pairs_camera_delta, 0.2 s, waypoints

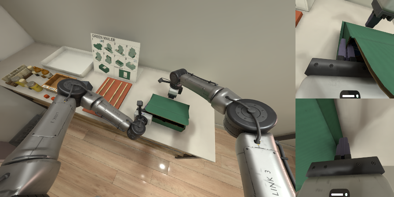R 162 -14 674, -4 61 79, 37 -73 58, 0. L 3 54 597, 34 -55 76, 94 27 -22, 2. Base. Head 18 58. Camera 1466, 0 -53 -85

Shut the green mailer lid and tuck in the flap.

R: position x=-2 y=+8 z=+4 rotation rx=-0.1 ry=+0.3 rz=+0.0 | L: position x=+0 y=+0 z=+0 rotation rx=-0.4 ry=-0.2 rz=+0.3 grip=-1 | base forward=+0 left=+0 turn_left=+0.0 | head pan=+0.3 tilt=+0.0
